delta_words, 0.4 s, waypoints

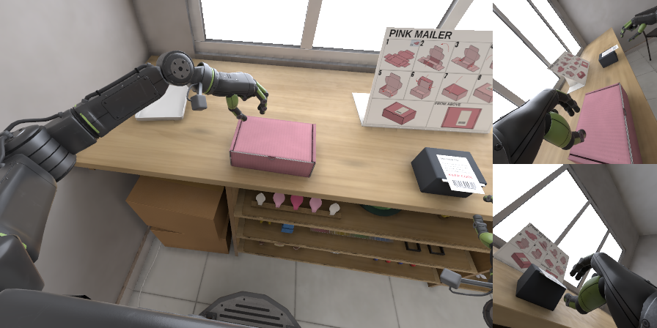R 534 477 228, 36 46 81, 18 -89 42, 34, tips 15 22 124, 23 72 125, 6 72 126, -10 40 66, -21 39 59. L 15 411 481, 33 94 10, -89 34 -29, 35, tips 15 -22 125, 24 -72 125, 6 -72 125, -10 -40 66, -22 -39 60. Base. Head 8 53. Camera 1372, 0 80 60, 100 0 0

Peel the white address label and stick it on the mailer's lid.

R right 3 down 10 away 28 close 3t500501500i500498500m500499500r500500501l500500500 L close 15t500491500i500506500m500508500r500500500l501500499 B500500500 E500499
